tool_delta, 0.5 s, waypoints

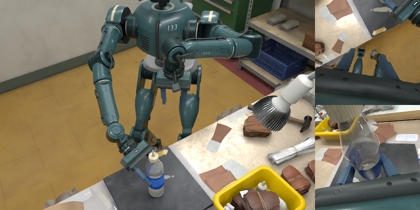R -51 869 566, 67 48 -57, -64 -1 -76, 59. L 27 679 745, 1 100 1, -98 1 19, 60. Camera 1733, -3 68 73, 100 5 0

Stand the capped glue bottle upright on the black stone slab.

R498500501500499499533 L501500500
